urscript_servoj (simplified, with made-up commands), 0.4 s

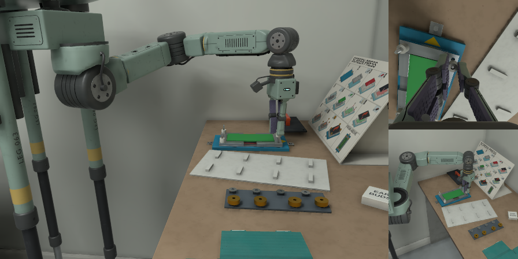R joints -82 102 87 98 78 91 135, 665 275 67, 0 0 -100, 48 -88 0, 13. Torso joints 605. Base. Camera 762 -627 339, -36 89 -29, 93 36 -4
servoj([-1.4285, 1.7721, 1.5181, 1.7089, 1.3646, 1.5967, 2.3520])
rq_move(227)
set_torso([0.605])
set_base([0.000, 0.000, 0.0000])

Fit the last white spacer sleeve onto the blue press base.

servoj([-1.4288, 1.7606, 1.5317, 1.7147, 1.3777, 1.5844, 2.3494])
rq_move(237)
set_base([0.000, 0.000, 0.0002])
